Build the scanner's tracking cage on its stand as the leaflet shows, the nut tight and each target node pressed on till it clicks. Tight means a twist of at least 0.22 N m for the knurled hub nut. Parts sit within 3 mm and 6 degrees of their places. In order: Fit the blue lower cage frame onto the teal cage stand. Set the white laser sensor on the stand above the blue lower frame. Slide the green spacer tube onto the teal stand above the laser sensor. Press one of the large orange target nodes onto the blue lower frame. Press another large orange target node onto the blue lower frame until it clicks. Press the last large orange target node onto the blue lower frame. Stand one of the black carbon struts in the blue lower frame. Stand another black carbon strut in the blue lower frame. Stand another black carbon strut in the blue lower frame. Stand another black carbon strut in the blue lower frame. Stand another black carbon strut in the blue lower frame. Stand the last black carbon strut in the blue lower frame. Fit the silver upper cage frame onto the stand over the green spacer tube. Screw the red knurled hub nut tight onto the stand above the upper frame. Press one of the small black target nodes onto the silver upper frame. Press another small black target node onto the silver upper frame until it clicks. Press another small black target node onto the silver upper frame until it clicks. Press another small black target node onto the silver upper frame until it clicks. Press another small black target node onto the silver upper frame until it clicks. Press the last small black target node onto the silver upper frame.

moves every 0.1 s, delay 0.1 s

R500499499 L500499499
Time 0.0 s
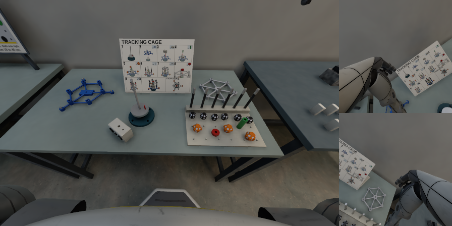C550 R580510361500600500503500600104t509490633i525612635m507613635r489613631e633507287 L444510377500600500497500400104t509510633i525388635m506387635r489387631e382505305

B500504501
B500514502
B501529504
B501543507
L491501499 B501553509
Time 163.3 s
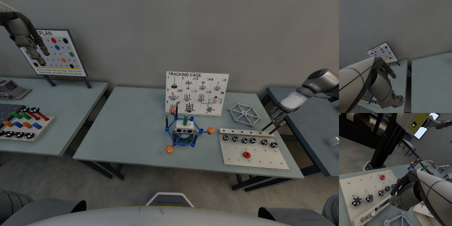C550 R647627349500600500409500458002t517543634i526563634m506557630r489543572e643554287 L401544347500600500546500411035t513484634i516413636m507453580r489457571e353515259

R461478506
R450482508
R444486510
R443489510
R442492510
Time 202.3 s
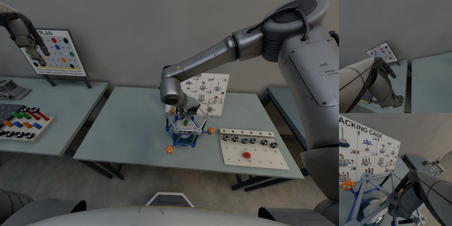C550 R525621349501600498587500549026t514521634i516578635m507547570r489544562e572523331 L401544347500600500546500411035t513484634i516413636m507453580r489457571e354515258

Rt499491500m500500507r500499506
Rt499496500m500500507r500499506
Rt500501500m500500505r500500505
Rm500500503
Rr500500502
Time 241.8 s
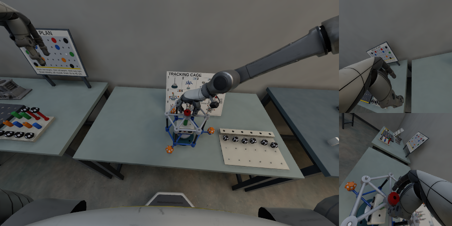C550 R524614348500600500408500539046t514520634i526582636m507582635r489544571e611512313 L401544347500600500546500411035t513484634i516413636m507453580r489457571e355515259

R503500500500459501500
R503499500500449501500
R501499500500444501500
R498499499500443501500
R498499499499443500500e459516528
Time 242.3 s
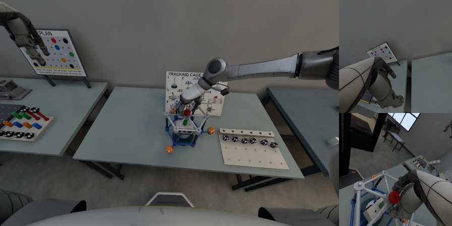C550 R525614348499600501411500455046t514520634i526582636m507582635r489543571e613538318 L401544347500600500546500411035t513484634i516413636m507453580r489457571e354515258

R499499499499444499500
R499498499500444499500
R499499499500444499500
R500499499500443499500
R500499499500443499500
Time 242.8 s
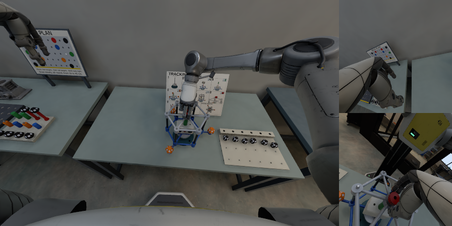C550 R525614348499600500490500400046t514520634i526582636m507582635r489543571e591540329 L401544347500600500546500411035t513484634i516413636m507453580r489457571e354515258

R499498499500443498500
R500498498500443498500e458485508
R500499498501443498500
R500499498501444499500e469473501
R500499498501444499500e473467498
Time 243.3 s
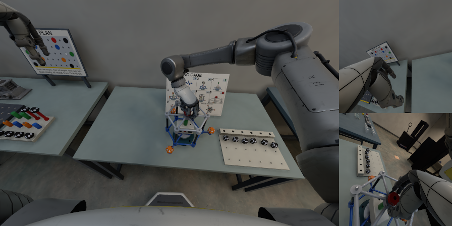C550 R525615348499600499579500439046t514520634i526582636m507582635r489543571e573532332 L401544347500600500546500411035t513484634i516413636m507453580r489457571e354515258

R501498499501443499500
R501498499501443499500
R501498498500443499500
R502498498500443499500e505476493
R502498498501444500500e515480492
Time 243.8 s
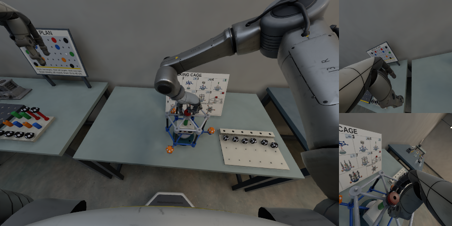C550 R525614348500600500594500535046t514520634i526582636m507582635r489543571e571518330 L401544347500600500546500411035t513484634i516413636m507453580r489457571e355515259

R501499498501444500500
R501499498500444500500
R501498499500443500500
R502498499500444501500
R502499498500444501500
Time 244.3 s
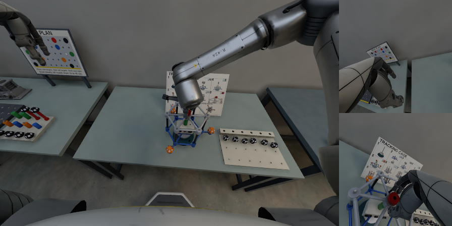C550 R525614348501600500521500598046t514520634i526582636m507582635r489543571e587510324 L401544347500600500546500411035t513484634i516413636m507453580r489457571e354515259

R502499498500444501500e545489478
R502499498500444501500
R502499498500445501500e516477481
R501499499500452502500
R500497500500463502500
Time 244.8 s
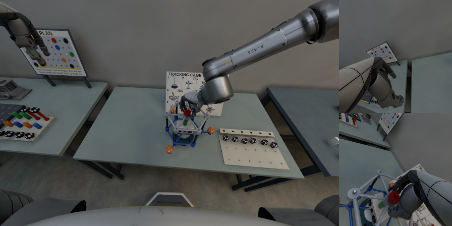C550 R524615348501600500432501573046t514520634i526582636m507582635r489543571e598501314 L401544347500600500546500411035t513484634i516413636m507453580r489457571e354515259

R501497501500479502500
hold
hold
hold
hold
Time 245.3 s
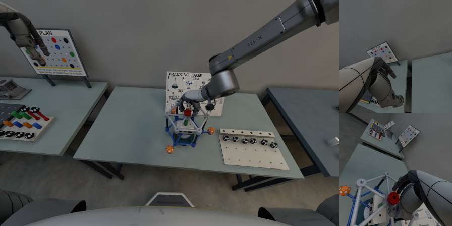C550 R525614348500600500419499559046t514520634i526582636m507582635r489543571e591494313 L401544347500600500546500411035t513484634i516413636m507453580r489457571e354515259

hold
R499500498
hold
hold
hold
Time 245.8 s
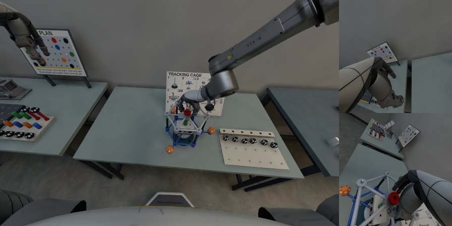C550 R525614348500600500419500559046t514520634i526582636m507582635r489543571e591494314 L401544347500600500546500411035t513484634i516413636m507453580r489457571e354515258

Rt500501500i500497500m500499500
Rt501505500i500494499m500495500
hold
Rt501504500i500495500m500495500
Rt501503500i500496500m500495500
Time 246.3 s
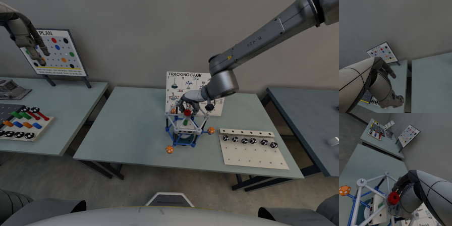C550 R525614348500600500420499559036t514524634i526576635m507577635r489543571e591494314 L401544347500600500546500411035t513484634i516413636m507453580r489457571e354515258

Rt501503500i500496500m500495500
Rt501503500i499500500m500495500
Rt501504500i500501500m501500500
Rt500499500i500499500m500499500
Rt500507498i500495499m500495498r500500499
Rt501515496i499491498m499491497r500500497
Rt502520494i499489497m499489496
R500499498500502500500t501519495r500500497
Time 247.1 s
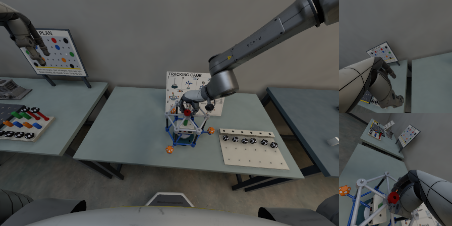C550 R525615348500600500419499559028t515529633i526574635m506573635r489543569e591494314 L401544347500600500546500411035t513484634i516413636m507453580r489457571e354515258

R500500498500513500500t501516496i499491498m500491497r500500497e520517502
R500500498500527500500t501513497i499494499m500493498r500500497
R501499498500541500500t501516496i499493499m500492498r500500497e530541508
R501499498500551500500t501518495i498492498m500491497r500501497
R500499499501556500500t501519495i498490497m500489496r500501497e477523522
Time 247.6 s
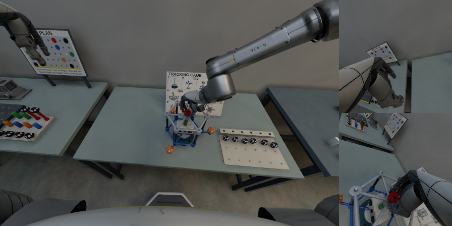C550 R524614348500600499452501588028t515529634i526574635m506573635r489543565e601508317 L401544347500600500546500411035t513484634i516413636m507453580r489457571e354515258

R499499499501557500500t501519495r500501497
R499499499501557499500t501519494m500490496r500501498e452513524
R500499499501557499500t501520494r500501498
R500499499501557499500t501520495r500502499
R500499499500557499500t501520495e462518515
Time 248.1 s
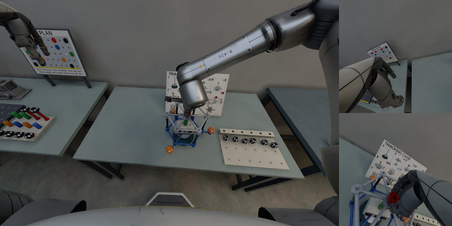C550 R524614348499600500549500587027t515529634i526573635m506572635r489545561e581516327 L401544347500600500546500411035t513484634i516413636m507453580r489457571e354515259

R500499499500556499500t501520495
R500499499500556499500t501520494
R501499499500557499500t501520494
R501500499500557500500t501520494e485514505
R501499500500556500500t501519494
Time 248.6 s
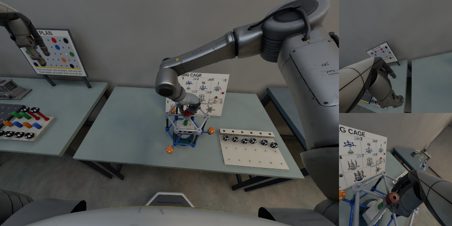C550 R524615348500600500600500505027t515529634i526573635m506572635r489547561e570526332 L401544347500600500546500411035t513484634i516413636m507453580r489457571e354515258

R501499500500556500500t501519494e500516503
R501499499500557500500t500519494
R502499499500557500500t500519495
R502499499500556500500t500519495
R502499499500556500500t500519495
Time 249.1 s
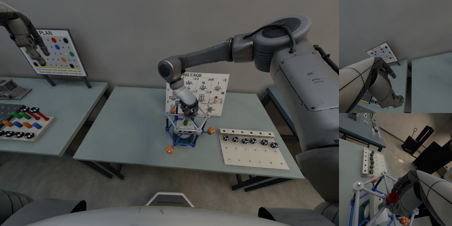C550 R524615348501600499557499418027t515529634i526573635m506572635r489547561e577534332 L401544347500600500546500411035t513484634i516413636m507453580r489457571e354515258

R502499499500556501500t500519495
R502499499500556501500t500520494
R502499499500556501500t500520494
R502499498500557501500t500520494
R502499498501557501500t500519494
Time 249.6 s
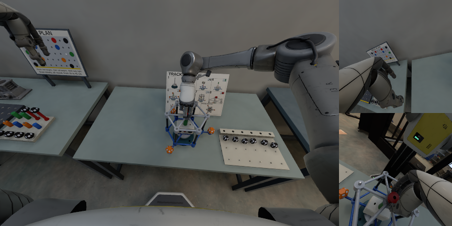C550 R524615348501600499462500408027t515529634i526573635m506572635r489547561e598539326 L401544347500600500546500411035t513484634i516413636m507453580r489457571e354515258

R502499498501556501500t500520494
R502499498501556501500t500520494
R502499498501556502500t500520494
R501499498501557502500t500520494
R501500498501555501500t500520494
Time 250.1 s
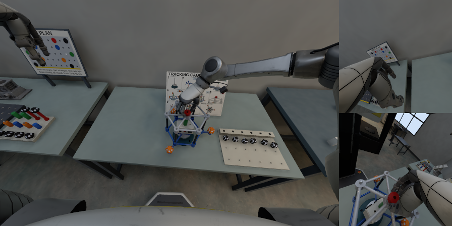C550 R524615348501600500401501483027t515529634i526573635m506572635r489547561e617531314 L401544347500600500546500411035t513484634i516413636m507453580r489457571e354515258

R500500497501547501500t500519494e484440494
R500499497501536501500t500519494
R501499498500521501500t500520494m500491497
Rt500520494
R501499498501501500500t500520494
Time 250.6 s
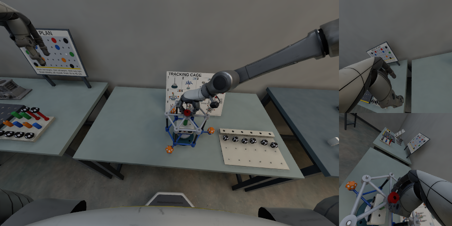C550 R525615348499600499411500546027t515529634i526572635m506572635r489547561e609509313 L401544347500600500546500411035t513484634i516413636m507453580r489457571e355515259

Rt500520494
Rt499513497i499494499m501494498
Rt499510498i499495499m501495499
Rt500503500i500498500m500498500
Rt500501500i500500499m499500500
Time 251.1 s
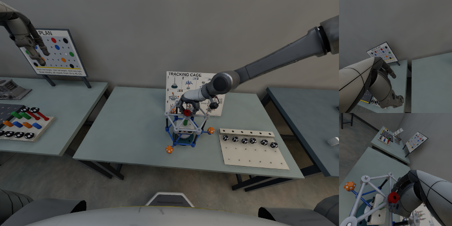C550 R524615348499600500411499546029t515528634i526573635m507573636r489547561e607508313 L401544347500600500546500411035t513484634i516413636m507453580r489457571e354515258

Rt500500499i500501500m499500500
Rm500501500
Rt500499499i500501500m500501499
Rt500498500i500503500m500503499
Rt499493500i500507500m500508499r500499503
Rt499494501m501508500r500499506
Rr500499506
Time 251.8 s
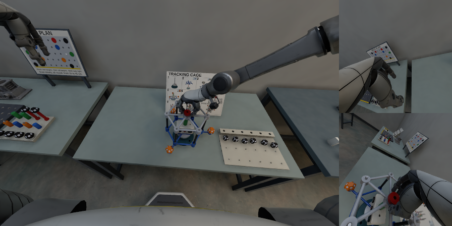C550 R524615348499600500411499546041t514522633i526579635m506579635r489546562e607508313 L401544347500600500546500411035t513484634i516413636m507453580r489457571e354515258

R501499499500498500500i499501500r500499506
R500500499500487500500i499501500r500498505
R501500499500473500500
R503500500500459500500e528565502
R503499500500449501500r500500501
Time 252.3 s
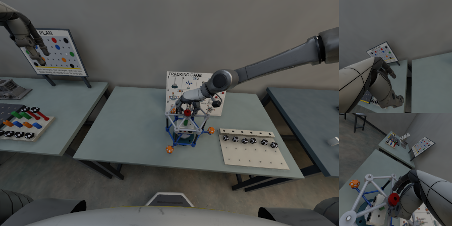C550 R525615348501600500402500522046t514520634i525582635m507583635r489543571e617525313 L401544347500600500546500411035t513484634i516413636m507453580r489457571e354515259

R500499499499444501500
R499499499499443501500
R498498499499444500500
R498498499500444500500
R499499499500443499500
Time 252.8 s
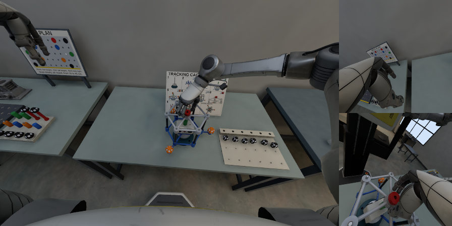C550 R525615348499600500428499431046t514520634i525582635m507583635r489544571e605540323 L401544347500600500546500411035t513484634i516413636m507453580r489457571e354515258

R500499499500443499500
R500499499500443499500
R500499499500444498500e450492515
R499499499500444498500
R499498498501443498500
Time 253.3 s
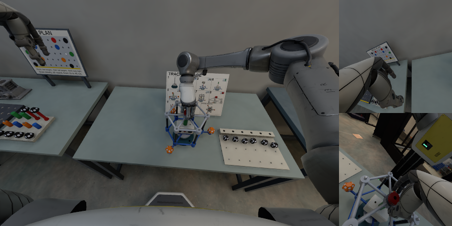C550 R525615348499600499520500402046t514520634i525582635m507583635r489544571e582538332 L401544347500600500546500411035t513484634i516413636m507453580r489457571e354515258

R500499498501443499500
R501498499501443499500
R501499499500443499500e477479500
R500499498501443499500
R501498498501444499500
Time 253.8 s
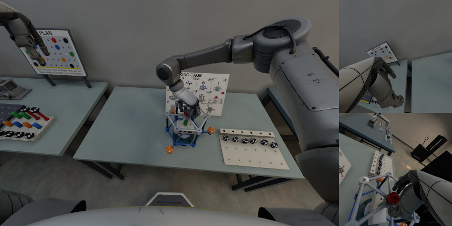C550 R524615348500600499594500465046t514520634i525582635m507583635r489544571e571528332 L401544347500600500546500411035t513484634i516413636m507453580r489457571e354515258

R501498498501444499500
R501498498501444499500
R501499498501443500500e512476492
R501499499500443500500
R501498499500444500500
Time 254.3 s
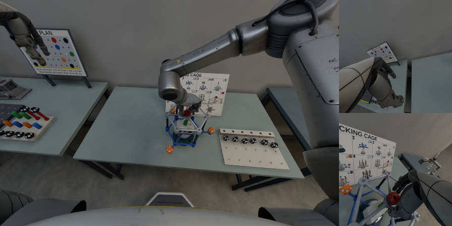C550 R524615348500600500579500561046t514520634i525582635m507583635r489544571e576517329 L401544347500600500546500411035t513484634i516413636m507453580r489457571e355515259

R502498498500444500500
R502499498501444501500e542485482
R502499498500444501500
R502498498500444501500
R502498498500443501500e537486477
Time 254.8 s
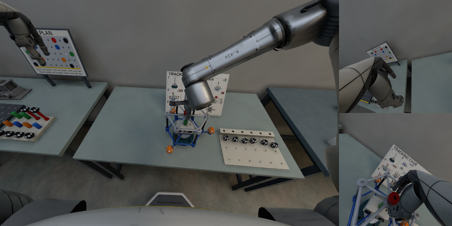C550 R524615348501600500491500600046t514520634i525582635m507583635r489544571e596509320 L401544347500600500546500411035t513484634i516413636m507453580r489457571e354515259

R502500498500445501500
R501499499500452502500e489468488
R500498500499463502500
R500496501500479502500
R501497501500493501500
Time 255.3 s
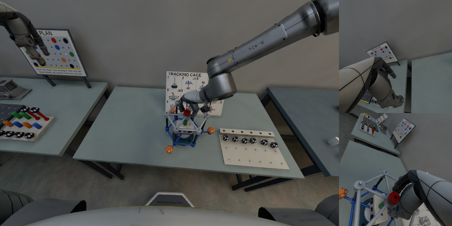C550 R524615348501600500421500561046t514520634i525582635m507583635r489544571e591494314 L401544347500600500546500411035t513484634i516413636m507453580r489457571e354515259

hold
hold
hold
hold
Rt501503500i500497500m500497500
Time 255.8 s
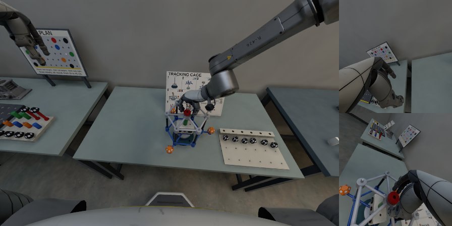C550 R525615348500600500419500559046t514520634i525582635m507583635r489544571e590494314 L401544347500600500546500411035t513484634i516413636m507453580r489457571e354515259

Rt501505500i500496500m500496500
Ri500496500m500496500
Rt501504500i500496500m500496500
Rt501504500i500496500m500496500
Ri500496500m500496500
